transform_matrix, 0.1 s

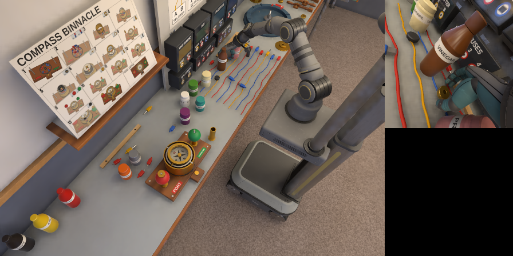R 561 -180 20, 0 0 -100, 86 51 0, 41, tips 13 13 104, 20 66 105, 5 66 105. Base. Camera 104 894 1069, 29 -45 -85, -83 -55 1
matrix: -0.509 0.861 -0.001 0.561 0.861 0.509 -0.001 -0.180 0.000 -0.001 -1.000 0.020; gripper: 0.041; thumb: 0.013 0.013 0.104; index: 0.020 0.066 0.105; middle: 0.005 0.066 0.105
base: 0.000 0.000 0.000

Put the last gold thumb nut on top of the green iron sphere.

matrix: -0.509 0.861 -0.001 0.561 0.861 0.509 -0.002 -0.180 -0.001 -0.001 -1.000 0.014; thumb: 0.012 0.012 0.104; middle: 0.005 0.067 0.105
